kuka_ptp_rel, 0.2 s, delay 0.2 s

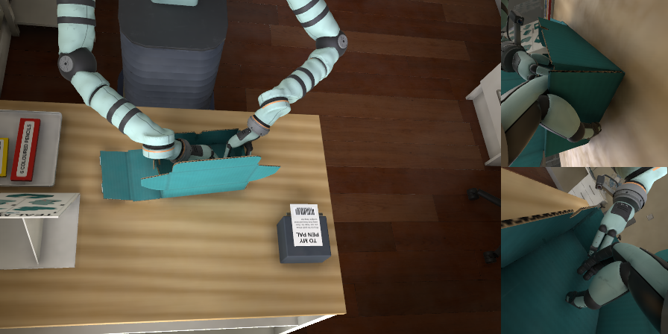R joints 61 15 -46 65 103 -71 -46, 519 79 20, 11 19 -98, -21 96 16, 30, tips 13 17 105, 18 59 106, 4 59 105. L joints 31 51 -35 110 64 -55 -29, 508 181 19, 52 13 -84, -18 98 3, 25, tips 12 -21 104, 18 -58 105, 3 -58 105. Torso joints 207. Base. Camera 1066 -64 1221, -40 21 -89, 7 98 19

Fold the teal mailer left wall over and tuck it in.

R: GRIP(36.4)
R: SET_thumb({thumb_x 0.2, thumb_y 1.0, thumb_z -0.5})
L: PTP_REL {A1 -0.06, A2 0.00, A3 -0.01, A4 0.00, A5 -0.04, A6 0.06, A7 -0.03}
L: GRIP(23.7)
L: SET_thumb({thumb_x 0.1, thumb_y -0.3, thumb_z 0.9})
